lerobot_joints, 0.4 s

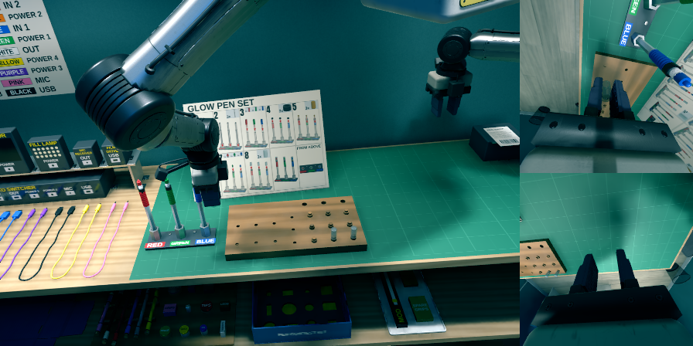R joints -25 32 -19 125 18 -89 55, 210 -260 249, 0 0 -100, -39 -92 0, 32. L joints 7 60 -54 99 45 -57 104, 298 394 185, 0 0 -100, 90 -44 0, 15. Torso joints 703. Base. Camera -465 608 770, 75 -34 -56, -47 -88 -9
{"right_j1.pos": -25.4, "right_j2.pos": 31.6, "right_j3.pos": -18.6, "right_j4.pos": 125.2, "right_j5.pos": 18.2, "right_j6.pos": -89.3, "right_j7.pos": 54.5, "right_grip.pos": 34, "left_j1.pos": 6.8, "left_j2.pos": 59.7, "left_j3.pos": -54.5, "left_j4.pos": 98.8, "left_j5.pos": 45.3, "left_j6.pos": -56.9, "left_j7.pos": 103.6, "left_grip.pos": 16, "t1.pos": 703.3, "forward.pos": 0.0, "left.pos": 0.0, "turn_left.pos": 0.0}

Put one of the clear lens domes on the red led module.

{"right_j1.pos": -25.4, "right_j2.pos": 31.6, "right_j3.pos": -18.6, "right_j4.pos": 125.1, "right_j5.pos": 18.2, "right_j6.pos": -89.3, "right_j7.pos": 54.5, "right_grip.pos": 34, "left_j1.pos": 8.3, "left_j2.pos": 63.6, "left_j3.pos": -48.4, "left_j4.pos": 94.5, "left_j5.pos": 55.1, "left_j6.pos": -58.2, "left_j7.pos": 109.6, "left_grip.pos": 12, "t1.pos": 703.3, "forward.pos": -0.1, "left.pos": -0.1, "turn_left.pos": 0.0}
